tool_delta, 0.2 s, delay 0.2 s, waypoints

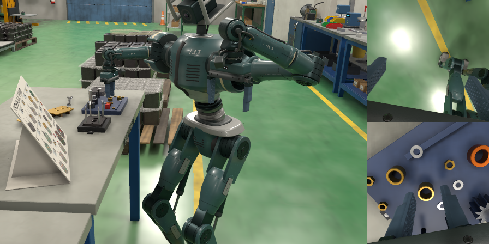R -362 565 2019, 0 100 -2, -33 -1 -94, 35. L 139 329 1121, 1 100 -1, -76 1 65, 110. Base. Camera 623, 1 33 94, 100 -3 0

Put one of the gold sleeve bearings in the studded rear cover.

R499498511500500499500 B500500500
